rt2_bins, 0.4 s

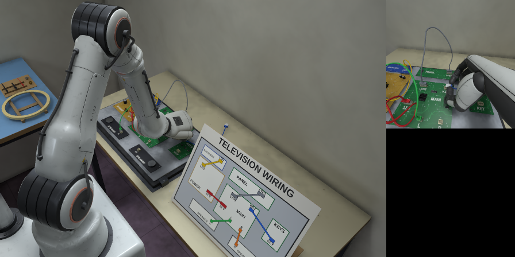R 567 327 52, 9 51 -86, 98 -17 0, 2, tips 24 49 155, 26 80 157, 9 64 90, -14 61 80, -32 59 73. Base. Camera 9 -507 967, 47 58 -67, 78 -63 0

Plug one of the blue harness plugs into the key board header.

0 128 139 124 128 128 133 255 128 128 128 128 128 128 128 128 128 128 128 128 128 128 127 128 128 128
